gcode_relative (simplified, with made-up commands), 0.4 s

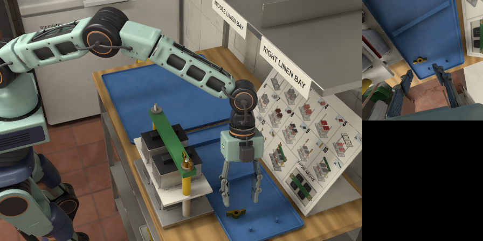R 529 -478 88, -7 -26 -96, 98 -19 -2, 64. Base. Camera 102 -1122 970, 29 72 -64, 93 -37 0

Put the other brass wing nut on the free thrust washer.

G91 G1 X2.1 Y4.5 Z-13.2 A0.2 B0.3 C0.9 S63.8
